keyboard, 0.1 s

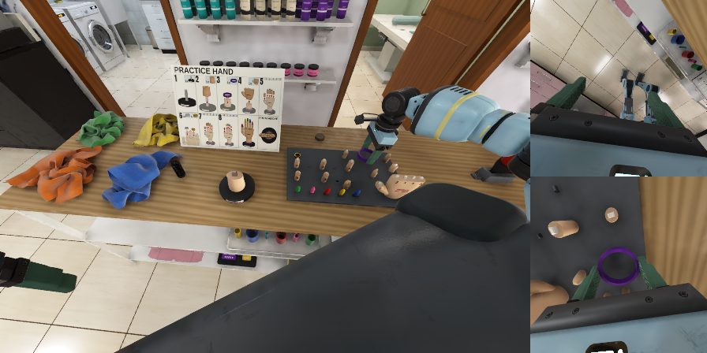R 391 470 490, 0 100 0, 9 0 100, 66. L -329 280 14, 0 100 0, 91 0 41, 110. Base. Head -24 51. Camera 1312, 0 78 63, 100 0 0

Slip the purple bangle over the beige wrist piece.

R> a12 r14 s3 x10
